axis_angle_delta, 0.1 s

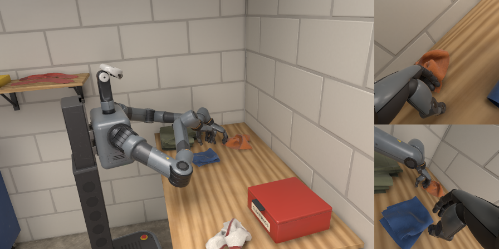R 525 -81 150, 6 11 -99, 94 31 9, 30, tips 17 24 123, 26 70 125, 6 70 124, -15 70 121. L 721 114 18, -1 0 -100, -92 38 0, 40, tips 17 -18 123, 26 -75 125, 6 -76 125, -15 -75 121. Base. Camera -80 -1425 844, 33 87 -37, 92 -38 -6

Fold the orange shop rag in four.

right position: 0.0 0.0 0.0; gripper: 3.0; thumb: 0.0 0.0 0.0; index: 0.0 0.0 0.0; middle: 0.0 0.0 0.1; ring: 0.0 0.0 0.1
left position: -0.3 0.1 0.4; rotation: 0.13 0.99 0.01 0.5; gripper: 4.0; thumb: 0.0 0.0 0.0; index: 0.0 0.0 0.1; middle: 0.0 0.1 -0.1; ring: 0.0 0.0 0.0
base: 0.0 0.0 0.0
